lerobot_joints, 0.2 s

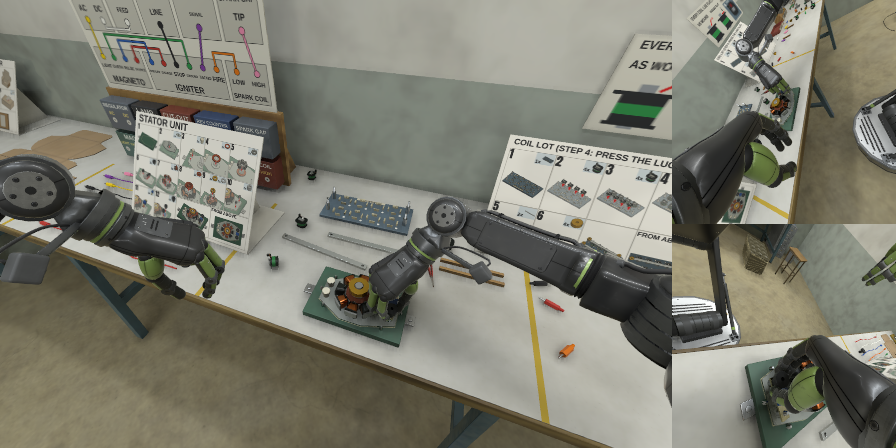R joints 73 30 -84 80 112 -74 -78, 452 -64 855, 0 0 -100, -51 86 0, 17, tips 17 26 124, 24 58 126, 6 57 125, -10 40 65, -21 39 58. L joints 124 81 -118 123 116 -60 -33, 360 254 1005, -1 1 -100, -36 93 1, 24, tips 15 -27 124, 24 -66 125, 6 -66 126, -10 -41 66, -21 -39 60. Torso joints 404. Base. Head 6 41. Camera 106 10 1381, 75 7 -66, 10 -100 0
{"right_j1.pos": 73.3, "right_j2.pos": 29.8, "right_j3.pos": -84.4, "right_j4.pos": 80.1, "right_j5.pos": 112.3, "right_j6.pos": -73.7, "right_j7.pos": -77.6, "right_grip.pos": 18, "right_thumb_x.pos": 17.0, "right_thumb_y.pos": 25.6, "right_thumb_z.pos": 123.9, "right_index_x.pos": 23.5, "right_index_y.pos": 58.3, "right_index_z.pos": 125.6, "right_middle_x.pos": 5.9, "right_middle_y.pos": 56.5, "right_middle_z.pos": 125.2, "right_ring_x.pos": -10.0, "right_ring_y.pos": 40.1, "right_ring_z.pos": 64.7, "right_little_x.pos": -21.3, "right_little_y.pos": 39.4, "right_little_z.pos": 58.2, "left_j1.pos": 123.8, "left_j2.pos": 80.8, "left_j3.pos": -118.4, "left_j4.pos": 122.7, "left_j5.pos": 116.2, "left_j6.pos": -60.0, "left_j7.pos": -33.1, "left_grip.pos": 25, "left_thumb_x.pos": 14.9, "left_thumb_y.pos": -27.4, "left_thumb_z.pos": 124.3, "left_index_x.pos": 23.9, "left_index_y.pos": -66.4, "left_index_z.pos": 125.1, "left_middle_x.pos": 6.0, "left_middle_y.pos": -65.7, "left_middle_z.pos": 125.6, "left_ring_x.pos": -10.0, "left_ring_y.pos": -40.6, "left_ring_z.pos": 66.1, "left_little_x.pos": -21.2, "left_little_y.pos": -39.0, "left_little_z.pos": 59.7, "t1.pos": 404.2, "forward.pos": 0.0, "left.pos": 0.0, "turn_left.pos": 0.0, "pan.pos": 5.6, "tilt.pos": 41.2}

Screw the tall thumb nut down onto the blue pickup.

{"right_j1.pos": 73.1, "right_j2.pos": 30.3, "right_j3.pos": -84.1, "right_j4.pos": 80.6, "right_j5.pos": 112.4, "right_j6.pos": -73.0, "right_j7.pos": -76.8, "right_grip.pos": 0, "right_thumb_x.pos": 17.7, "right_thumb_y.pos": 54.3, "right_thumb_z.pos": 113.2, "right_index_x.pos": 20.6, "right_index_y.pos": 42.1, "right_index_z.pos": 118.7, "right_middle_x.pos": 5.2, "right_middle_y.pos": 42.2, "right_middle_z.pos": 117.5, "right_ring_x.pos": -10.0, "right_ring_y.pos": 40.1, "right_ring_z.pos": 61.7, "right_little_x.pos": -20.3, "right_little_y.pos": 39.4, "right_little_z.pos": 55.2, "left_j1.pos": 123.8, "left_j2.pos": 80.9, "left_j3.pos": -118.4, "left_j4.pos": 122.8, "left_j5.pos": 116.1, "left_j6.pos": -60.1, "left_j7.pos": -33.1, "left_grip.pos": 25, "left_thumb_x.pos": 14.7, "left_thumb_y.pos": -26.9, "left_thumb_z.pos": 124.3, "left_index_x.pos": 23.9, "left_index_y.pos": -66.4, "left_index_z.pos": 125.1, "left_middle_x.pos": 6.0, "left_middle_y.pos": -65.7, "left_middle_z.pos": 125.7, "left_ring_x.pos": -10.0, "left_ring_y.pos": -40.7, "left_ring_z.pos": 65.2, "left_little_x.pos": -20.9, "left_little_y.pos": -38.9, "left_little_z.pos": 59.7, "t1.pos": 404.3, "forward.pos": 0.0, "left.pos": 0.0, "turn_left.pos": 0.0, "pan.pos": 5.8, "tilt.pos": 41.2}
